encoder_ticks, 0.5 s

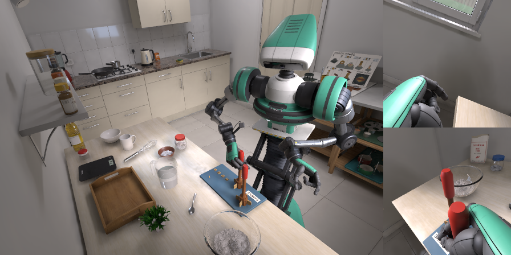R joints 2 48 -29 136 47 -51 51, 325 -25 151, -22 64 -74, 97 25 -7, 0, tips 15 48 122, 24 51 125, 5 48 124, -10 40 63, -21 40 56. L joints -30 14 -33 138 -72 -96 147, 296 240 141, 79 22 -57, 27 -96 -1, 38, tips 15 -10 124, 15 -83 125, 6 -43 74, -10 -40 66, -21 -39 60. Torso joints 293. Base. Camera 1071 366 855, -62 -62 -49, -67 74 -8
2074,2598,1713,3596,2586,1468,2630,0,15,48,122,24,51,125,5,48,124,-10,40,63,-21,40,56,1707,2209,1670,3615,1229,950,3724,38,15,-10,124,15,-83,125,6,-43,74,-10,-40,66,-21,-39,60,293,0,0,2048

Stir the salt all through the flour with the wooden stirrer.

2095,2600,1725,3612,2603,1440,2644,0,19,76,105,19,34,116,5,33,115,-10,41,57,-21,40,53,1707,2209,1670,3615,1229,950,3724,38,15,-10,124,15,-83,125,6,-43,74,-10,-40,66,-21,-39,59,293,0,0,2048
